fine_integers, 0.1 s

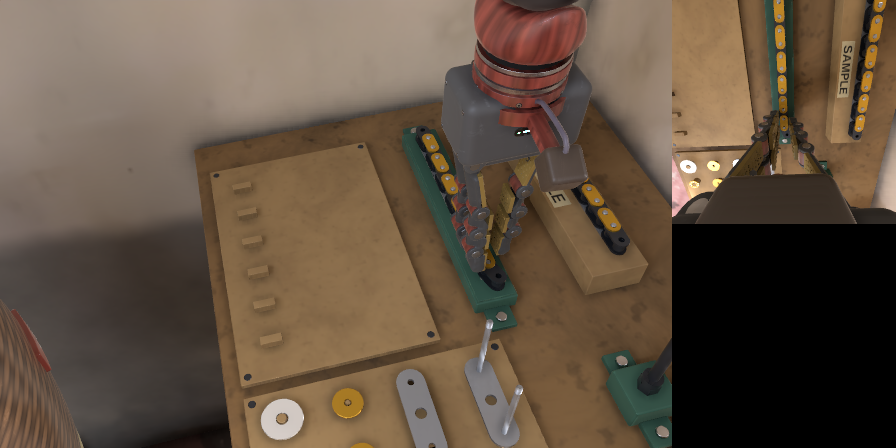R 566 -186 818, 0 1 -100, 90 -43 0, 15. Base. Camera 249 -407 1281, 37 53 -76, 78 -62 -6
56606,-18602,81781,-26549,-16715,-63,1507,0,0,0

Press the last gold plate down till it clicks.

56591,-18597,81774,-26560,-16724,-70,950,4,-2,0
